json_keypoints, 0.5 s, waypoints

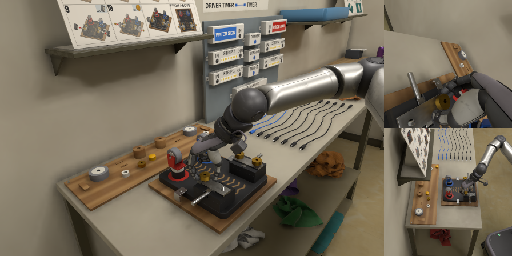R 447 -222 77, -2 1 -100, 100 5 -2, 29, tips 12 18 105, 20 59 105, 5 60 105, -8 34 50. Base. Camera 247 249 426, 40 -82 -40, -91 -42 -5
{"arm": {"points": [449.9, -223.1, 196.5, 422.5, -223.6, 77.0, 471.8, -220.9, 76.0], "thumb": [11.9, 17.5, 104.5], "index": [20.3, 59.4, 105.3], "middle": [5.4, 59.7, 105.3], "ring": [-8.1, 34.2, 50.3]}, "base": [0.0, 0.0, 0.000]}

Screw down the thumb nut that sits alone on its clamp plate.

{"arm": {"points": [448.5, -222.1, 197.1, 440.5, -245.4, 77.1, 456.7, -199.1, 77.1], "thumb": [12.9, 18.6, 104.5], "index": [20.3, 59.7, 105.3], "middle": [5.4, 59.1, 105.3], "ring": [-8.1, 33.8, 54.7]}, "base": [0.1, 0.0, 0.000]}
